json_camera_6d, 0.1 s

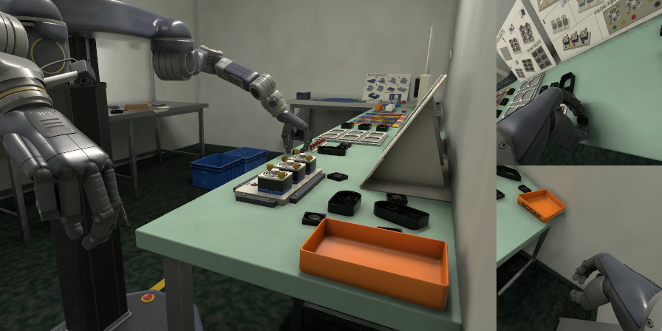R -181 72 384, 0 97 26, 88 13 -45, 17, tips 15 30 125, 24 63 125, 7 63 125, -10 40 66, -21 39 60. L 160 -53 1168, 0 96 26, -100 1 -3, 29, tips 15 -25 124, 23 -69 125, 7 -69 125, -10 -40 66, -22 -39 60. Base. Camera 267, 0 -97 -26
{"right": {"position": [-0.181, 0.072, 0.384], "rotation": [0.471, -0.227, 0.852, 0.882, 0.125, -0.454], "gripper": 0.017, "thumb": [0.015, 0.030, 0.125], "index": [0.024, 0.063, 0.125], "middle": [0.007, 0.063, 0.125], "ring": [-0.010, 0.040, 0.066], "little": [-0.021, 0.039, 0.060]}, "left": {"position": [0.160, -0.053, 1.168], "rotation": [0.030, 0.264, -0.964, -1.000, 0.006, -0.030], "gripper": 0.029, "thumb": [0.015, -0.025, 0.124], "index": [0.023, -0.069, 0.125], "middle": [0.007, -0.069, 0.125], "ring": [-0.010, -0.040, 0.066], "little": [-0.022, -0.039, 0.060]}, "base": [0.000, 0.000, 0.000]}

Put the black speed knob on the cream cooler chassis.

{"right": {"position": [-0.181, 0.072, 0.384], "rotation": [0.471, -0.228, 0.852, 0.882, 0.126, -0.454], "gripper": 0.017, "thumb": [0.015, 0.030, 0.125], "index": [0.024, 0.063, 0.125], "middle": [0.007, 0.064, 0.125], "ring": [-0.010, 0.040, 0.066], "little": [-0.022, 0.039, 0.059]}, "left": {"position": [0.160, -0.053, 1.168], "rotation": [0.031, 0.264, -0.964, -1.000, 0.006, -0.030], "gripper": 0.028, "thumb": [0.015, -0.027, 0.124], "index": [0.023, -0.067, 0.125], "middle": [0.007, -0.068, 0.125], "ring": [-0.010, -0.040, 0.066], "little": [-0.021, -0.039, 0.060]}, "base": [0.000, 0.000, 0.000]}
